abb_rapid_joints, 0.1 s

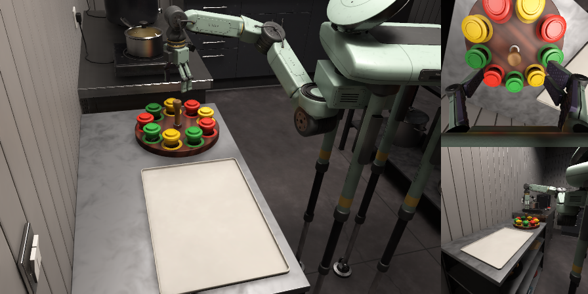R joints 70 119 -81 82 -62 101 155, 709 -207 1022, 1 1 -100, -67 74 0, 100. Torso joints 584. Base. Camera 626 1120 1657, -6 -82 -57, -100 4 5
MoveAbsJ [70.2,119.0,-81.4,82.4,-61.6,100.8,154.9], vmax, fine, tool0;
g_MoveTo 99.6;
Set_torso [583.7];
Set_base [0.0,0.0,0.0];

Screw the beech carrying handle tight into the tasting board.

Stop;
